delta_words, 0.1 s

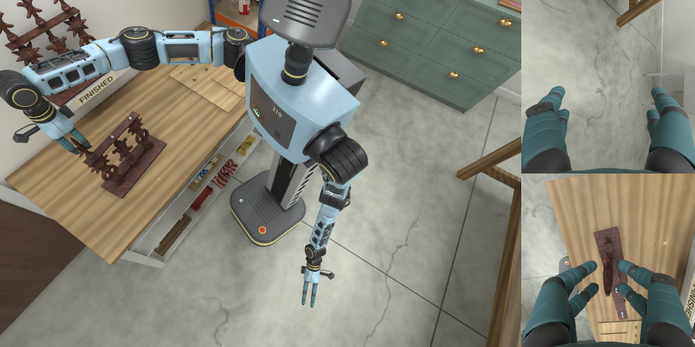R -517 678 405, 0 100 0, -76 0 64, 27, tips 18 -22 131, 19 21 131, -19 22 131, -19 -22 131. L 306 1209 -9, 2 70 -71, -38 -66 -65, 112, tips 19 66 131, 19 -66 131, -19 -66 131, -19 66 131. Base. Camera 1827, 6 90 43, 100 -7 0

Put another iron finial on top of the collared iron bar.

R up 39 away 1 tipleft 1 open 1t500500500i500501500m500500500r500501500 L right 0r500500500 B500500500
